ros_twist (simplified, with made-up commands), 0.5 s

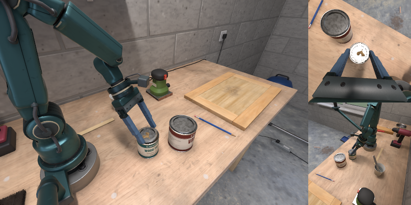R 219 -78 970, 21 -45 -87, -91 -42 0, 62. Camera 53 -331 1302, 49 64 -59, 79 -61 0

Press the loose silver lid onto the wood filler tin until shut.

twist: {linear: {x: 0.002, y: -0.001, z: 0.000}, angular: {x: 0.00, y: 0.00, z: 0.00}}
gripper: {position: 0.077}
